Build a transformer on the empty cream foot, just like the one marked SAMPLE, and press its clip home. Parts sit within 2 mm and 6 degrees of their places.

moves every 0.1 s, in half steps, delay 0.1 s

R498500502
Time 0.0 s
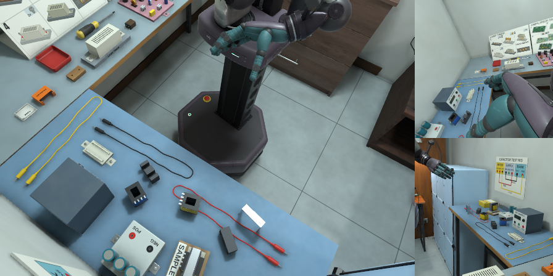C561 R523628368444556439425496566096t515488623i521606624m504606625r487607622l472604602e541550444

hold
Ri501500500r500489501l500498501
Ri502500500m501500500r500458494l502476507
Rm502500500r502436467l506446496
Rm502500500r503447447l507438468
Ri501500500r502475452l504460454
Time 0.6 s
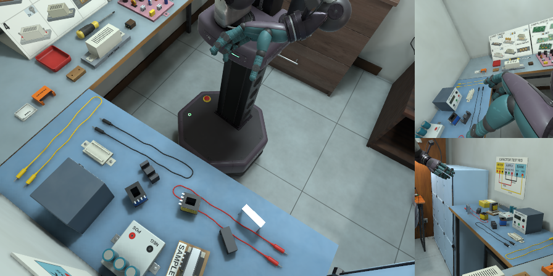C561 R523628368444556439425496566096t515488623i523605624m505606625r488565615l474579609e541550444

hold
Rl501500485
Rt500501500i500498501m500499500r500500498l501500494
R492508497500502498500t500505501i500495501m500498500r500500498l501500496
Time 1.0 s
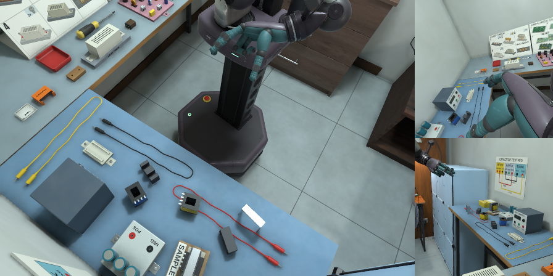C561 R523628368444556439425496566096t515488623i524605624m506606625r490540567l478539564e541550444

R481524489502504496500t500516504i500490503m500492501r500500497
R464546479506506494500t500502501i500499500m500497500r500500499
R449570468508506493500r500500501
R437586461507506491500
